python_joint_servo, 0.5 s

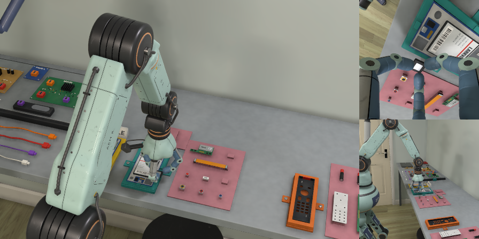R joints -10 26 118 -4 29 -4, 408 75 896, 1 -1 -100, 95 30 0, 20, tips 0 -18 132, 16 9 133, -16 9 133. Torso joints 290. Base. Camera -501 -532 1989, 66 40 -63, 54 -84 4
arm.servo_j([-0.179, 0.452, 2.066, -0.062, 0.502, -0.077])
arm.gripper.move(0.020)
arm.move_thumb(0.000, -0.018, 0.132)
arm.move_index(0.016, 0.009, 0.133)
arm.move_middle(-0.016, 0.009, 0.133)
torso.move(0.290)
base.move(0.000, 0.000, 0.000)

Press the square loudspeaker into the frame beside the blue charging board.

arm.servo_j([-0.232, 0.469, 2.103, -0.069, 0.454, -0.016])
arm.gripper.move(0.005)
arm.move_thumb(0.000, -0.013, 0.130)
arm.move_index(0.008, 0.005, 0.128)
arm.move_middle(-0.009, 0.005, 0.127)
